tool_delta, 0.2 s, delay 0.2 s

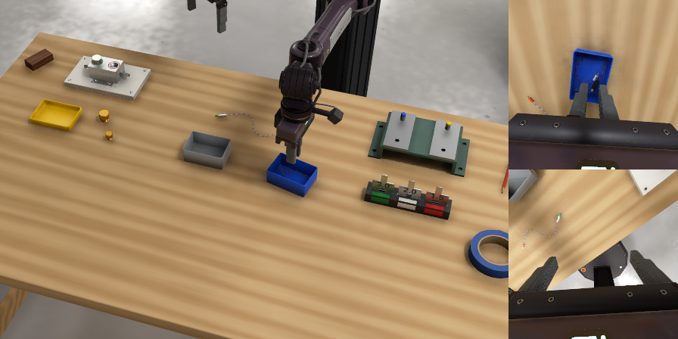R -109 1073 1559, 0 100 0, -64 0 77, 110. L 98 1211 1219, 0 100 -1, -43 -1 -90, 16. Camera 1305, 1 72 70, 100 -1 0

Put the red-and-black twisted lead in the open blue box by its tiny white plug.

R500500500500500500500 L501500438500500500500
